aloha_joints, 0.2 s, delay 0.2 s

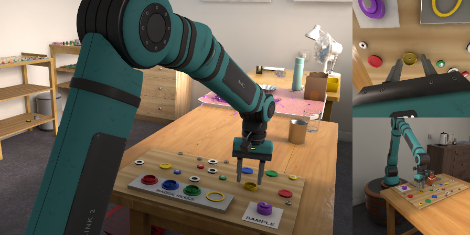R joints 25 18 101 0 62 -25, 726 -307 42, 0 1 -100, 0 100 1, 49. Camera -244 -292 508, 94 21 -29, 22 -97 3
[0.433, 0.314, 1.755, 0.005, 1.074, -0.435, 0.44]

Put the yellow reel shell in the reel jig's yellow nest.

[0.437, 0.325, 1.752, 0.003, 1.062, -0.438, 0.44]
